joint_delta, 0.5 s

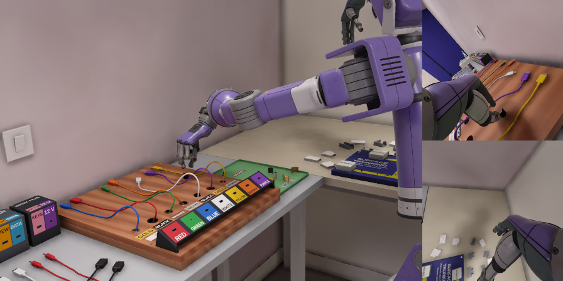R joints 134 27 -92 16 -94 106 -171, 562 -369 437, -44 18 -88, 83 -29 -47, 96, tips 15 -12 123, 21 106 124, 4 106 125, -13 107 122. L joints 87 28 -74 53 31 -104 114, 594 358 91, -1 14 -99, 7 -99 -14, 4, tips 15 -33 124, 16 -61 125, 6 -43 74, -10 -40 66. Torso joints 489. Base. Camera -763 1141 645, 80 -52 -29, -55 -83 -5

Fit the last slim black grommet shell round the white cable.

R500499500499500500499500t500500500 L496494500488497507501501t500500501i500499501m500500499r500500500 B500500500
